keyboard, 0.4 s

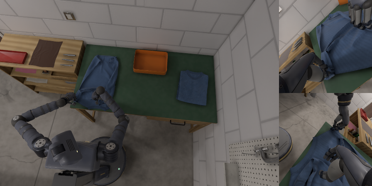R -371 1500 516, 24 97 -4, -96 24 16, 41, tips 15 19 124, 21 74 125, 4 75 126, -12 75 122, -27 77 110. L -609 1527 528, 0 100 0, -20 0 -98, 0, tips 14 -39 125, 22 -52 126, 7 -52 126, -13 -47 121, -27 -49 109. Base. Camera 2361, 0 93 36, 100 0 0

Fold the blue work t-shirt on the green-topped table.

R> d21 r24 i1 e8 j2 x1
